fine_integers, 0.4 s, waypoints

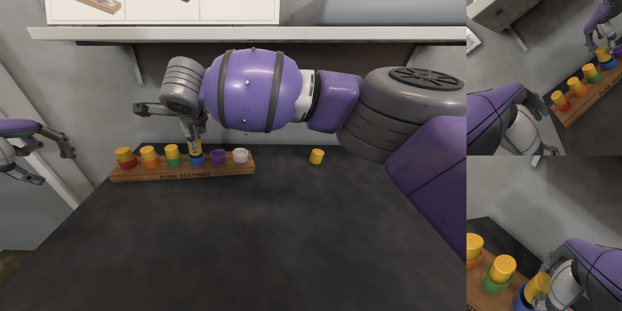R 625 115 97, 13 3 -99, 98 13 14, 32, tips 15 23 124, 24 70 125, 6 69 125, -10 43 56. L 476 374 132, 20 -2 -98, -97 9 -20, 52, tips 15 -13 124, 24 -80 125, 6 -80 126, -10 -40 66. Base. Head 0 35. Camera 224 0 333, 82 0 -57, 0 -100 0
62450,11521,9695,20134,23013,1718,3152,1501,2280,12444,2352,6982,12508,572,6882,12526,-993,4273,5560,47558,37402,13204,-20133,22162,-2268,5191,1461,-1316,12439,2367,-7977,12514,644,-8038,12553,-981,-4019,6558,0,0,0,9,6116

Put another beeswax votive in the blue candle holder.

62283,11524,9485,20126,23022,1750,1694,1601,3662,12127,2281,6297,12432,556,6347,12389,-991,4277,5553,47553,37405,13196,-20133,22163,-2272,5174,1465,-1316,12439,2368,-7918,12516,641,-8043,12550,-980,-4037,6490,-1,-13,0,14,6121
